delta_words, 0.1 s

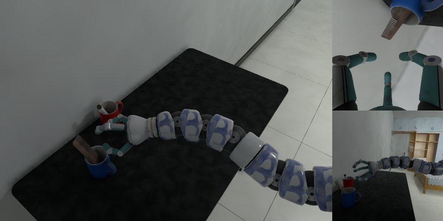R -189 625 491, -97 22 0, -3 -12 -99, 56, tips 0 -36 137, 32 18 138, -31 18 137. Camera 833, 1 72 69, 100 -1 0

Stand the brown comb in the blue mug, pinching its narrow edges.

R right 25 up 27 tipaway 0 open 1t500500500i500500500m500500500
